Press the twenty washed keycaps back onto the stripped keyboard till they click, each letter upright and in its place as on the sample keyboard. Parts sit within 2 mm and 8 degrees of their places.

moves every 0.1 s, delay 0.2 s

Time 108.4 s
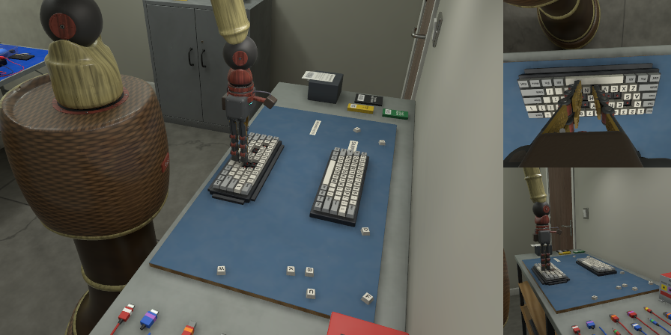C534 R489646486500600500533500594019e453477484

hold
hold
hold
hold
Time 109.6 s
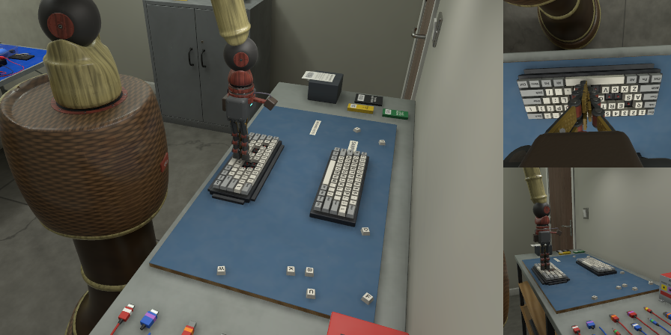C534 R489647486500600500533501594000e455479484

R499510500
R499500500
R499490499501502499522
R498486488501511499500
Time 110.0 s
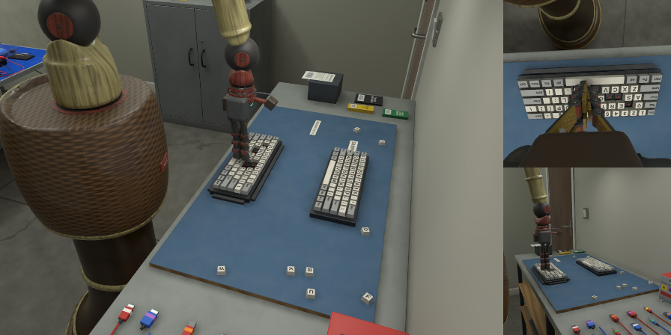C534 R489647486499600499533501594000e455479484

R495488474500522499500
R493493458500534500500
R493495447500542500500
R494497442500547500500
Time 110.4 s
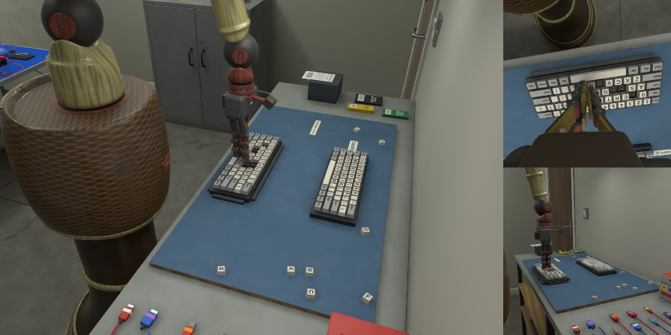C534 R488643479500600500553500585008e451476478

R494498442499548500500
R494499442499548500500
R494498442499547500500
R494498442499547501500
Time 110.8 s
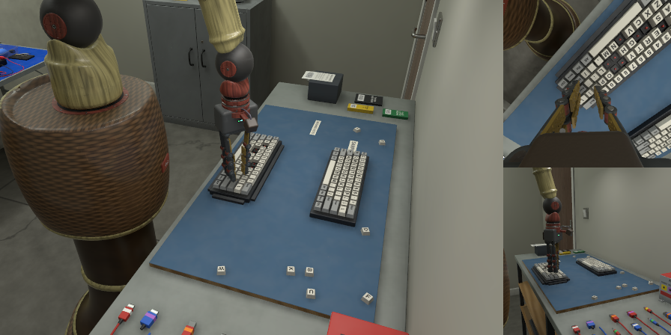C534 R486643455500600501595499532028e449476463

R494498442499548501500
R494499442499548501500
R494499442498548501500
R494499442498548501500
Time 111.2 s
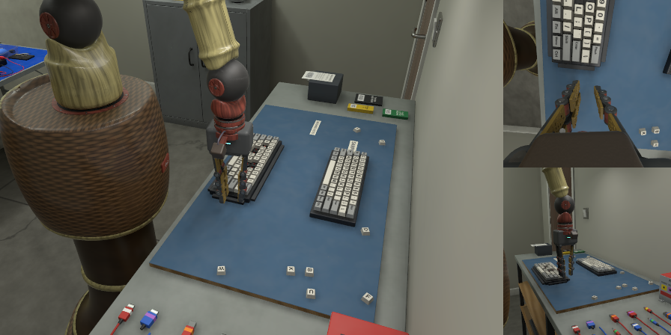C534 R484643431501600501593500464028e446478449

R494500443499548500500
R494503443499547500500
R494507446499545501500
R496510460499536501500
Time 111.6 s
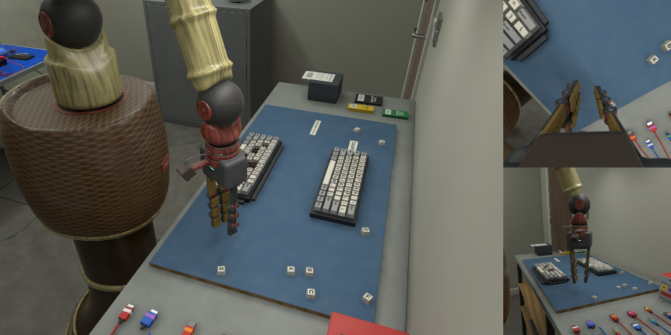C534 R482643406501600501548501412028e444482436

R498512477498525500500
R499507492498513500500
hold
hold
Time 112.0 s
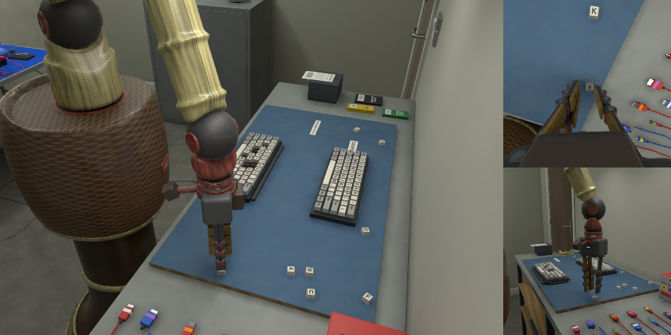C534 R481649391500600501503501400028e444487428

hold
R499504500
R499509500
R499509501
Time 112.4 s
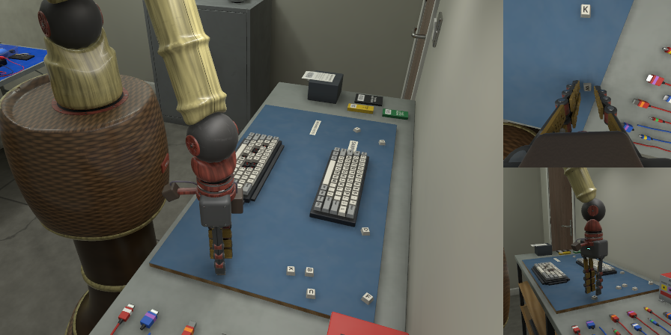C534 R481649391500600500502500400028e445488428

R500505501500500500482
hold
R499499501
hold
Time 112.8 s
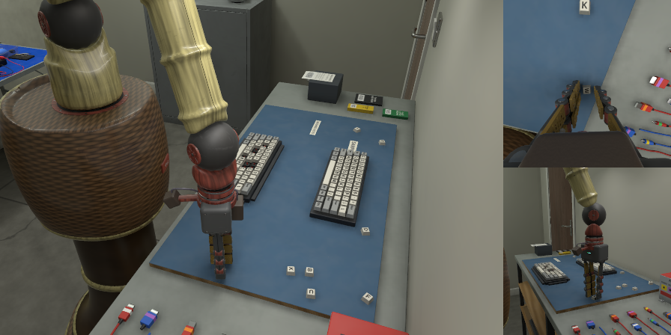C534 R481652391500600500502500400028e446490427

hold
hold
hold
hold
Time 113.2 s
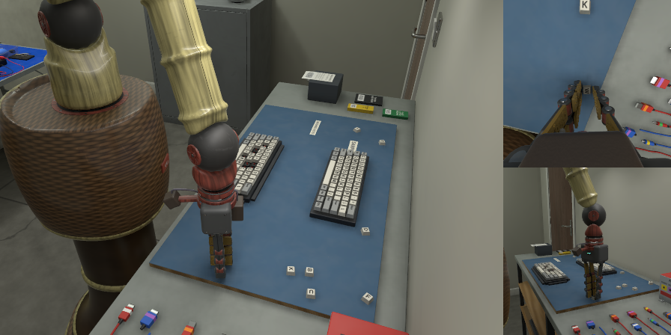C534 R481652391500600500502500400015e446490427

R499497502500499500500
R500487507500495500495
R503475516500491500500
R507472534500487500500
